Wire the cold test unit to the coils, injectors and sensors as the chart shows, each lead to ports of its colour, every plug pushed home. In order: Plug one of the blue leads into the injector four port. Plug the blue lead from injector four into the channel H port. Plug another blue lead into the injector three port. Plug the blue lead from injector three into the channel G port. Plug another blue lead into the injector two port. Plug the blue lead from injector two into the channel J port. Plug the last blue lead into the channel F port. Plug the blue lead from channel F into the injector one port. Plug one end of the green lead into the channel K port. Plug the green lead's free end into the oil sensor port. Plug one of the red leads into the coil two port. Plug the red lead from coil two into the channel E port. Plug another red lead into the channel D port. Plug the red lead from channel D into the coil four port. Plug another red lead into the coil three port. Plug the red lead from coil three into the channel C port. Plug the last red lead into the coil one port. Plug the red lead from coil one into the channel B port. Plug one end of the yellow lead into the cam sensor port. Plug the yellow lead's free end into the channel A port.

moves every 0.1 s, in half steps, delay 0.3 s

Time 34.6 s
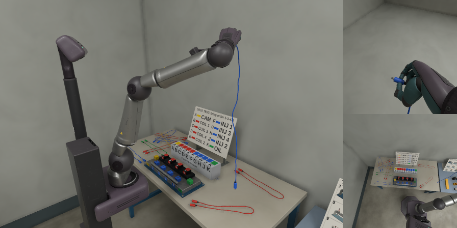C519 R557506479536541583516409538002t518534606i518558608m506545563r490543556l478542551e464542462

R512506513502504504500
R514506515503504505500
R517506517503504505500
R518508519505506507500
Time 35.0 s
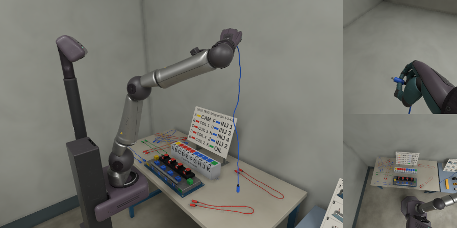C519 R558507481537541583519409537002t518534606i518558608m506545563r490543556l478542551e464542463

R521510521503506508500
R524510524503508508500
R526512525505508510500
R529514528505508510500
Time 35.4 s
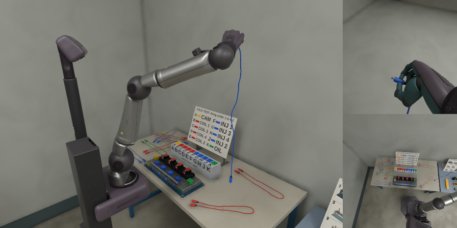C519 R562508483538541583523409534002t518534606i518558608m506545563r490543556l478542551e464542464

R532514531506508511500
R533514532506508511500
R536516535506510511500
R536516535506510511500
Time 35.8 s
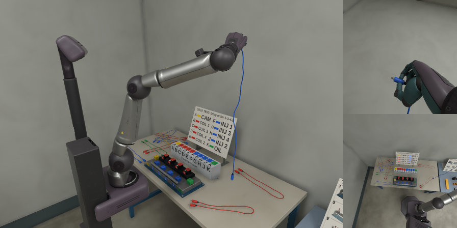C519 R566510487539541583528409531002t518534606i518558608m506545563r490543556l478542551e464542465

R537518536509510511500
R537518536509510511500
R537518536509510511500
R537516536509512511500
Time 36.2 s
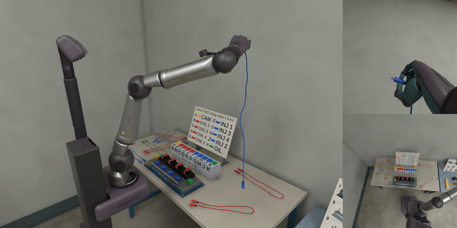C519 R572513493540540582536411526002t518534606i518558608m506545563r490543556l478542551e464542468

R537516536509512511500
R537516536509510511500
R537516536509510511500
R537516536509510511500
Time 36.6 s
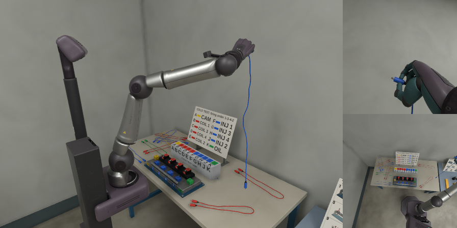C519 R579516499542539582543412519002t518534606i518558608m506545563r490543556l478542551e465543470

R537516536511510512500
R537518536511510512500
R536518535510510509500
R534518533510510509500
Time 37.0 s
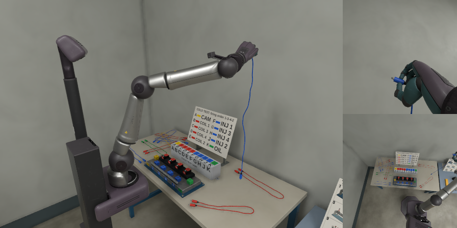C519 R586519505544537582550414512002t518534605i518558608m506545563r490543556l478542551e467544472

R532520534509510508500
R529522531509510508500
R524524530509508508500
R522528530509508508500
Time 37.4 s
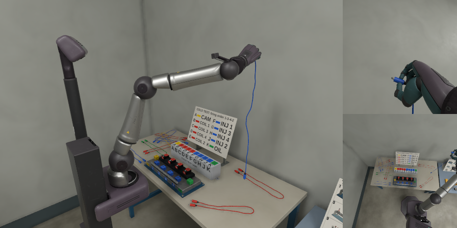C519 R592522511546535581555417505002t518535605i518558608m506545563r490543556l478542551e470545474

R519530527507508507500t500507497i502491495
R514532526506508505500
R510534522506506505500
R505536521506504505500
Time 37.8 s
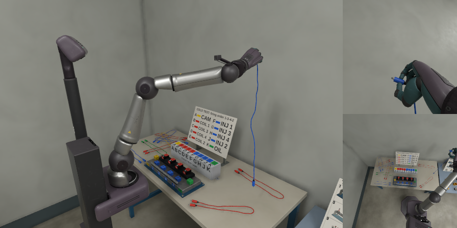C519 R597526516549533581559419498002t518534605i518558608m506545563r490543556l478542551e471546476

R502538518504504504500
R501540517503504503500
R497542516503504503500
R492544515
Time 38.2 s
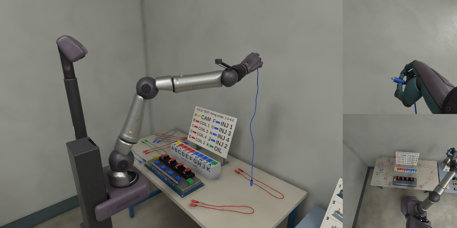C519 R599532520550532580561421493002t517534606i519558608m506545563r490543556l478542551e470546478

R487548512
R484550509501502501500
R481552507
R478554507
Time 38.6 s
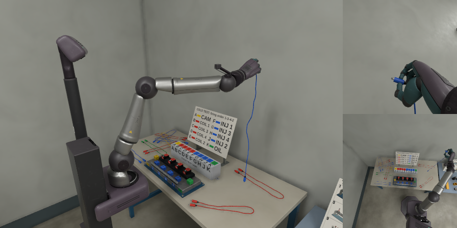C519 R599539523551531580562422491002t517534606i519558608m506545563r490543556l478542551e469545478

R478554507
R478554507
R476554506
R476554506500498500500
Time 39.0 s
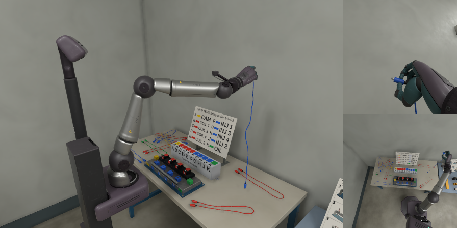C519 R596547525552531580562423490002t517534606i519558608m506545563r490543556l478542551e467544478

R476556506
R476556506
R476556506
R476554506
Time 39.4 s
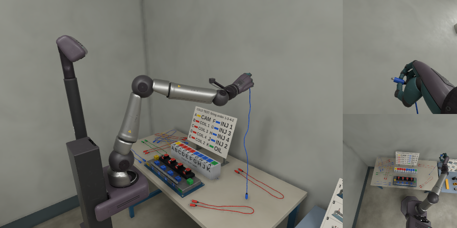C519 R593556526551531580562423490002t517534606i519558608m506545563r490543556l478542551e465544479

R476554506
R476554506
R476556506
R475556507499500499500
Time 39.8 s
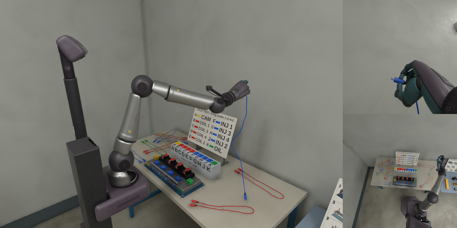C519 R589565527551531580562422490002t517535606i519558608m506545563r490543556l478542551e465544479

R475558507496500499500
R475556507494502497500
R480540504
R489522501497500500500t502507497
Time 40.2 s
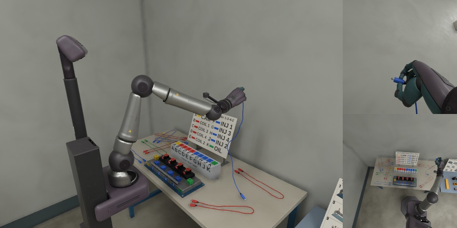C519 R586574528551531580562422490002t517535606i519558608m506545563r490543556l478542551e465544480

hold
R497502497
hold
hold
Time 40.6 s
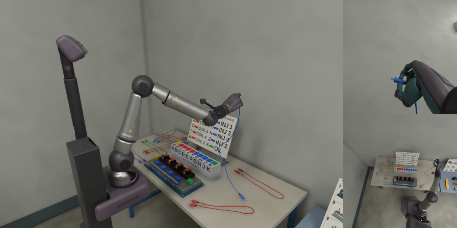C519 R583581529552533579562422492002t517534606i519558608m506545563r490543556l478542551e465544481

hold
hold
hold
R500498497
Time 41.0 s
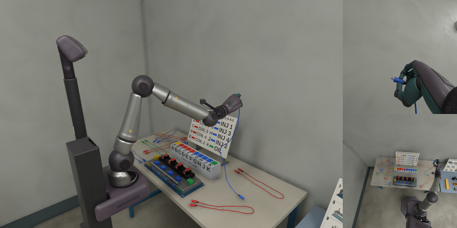C519 R583581529552533579562422492002t518534606i519558608m506545563r490543556l478542551e465544481

hold
hold
hold
R487516499496502499500
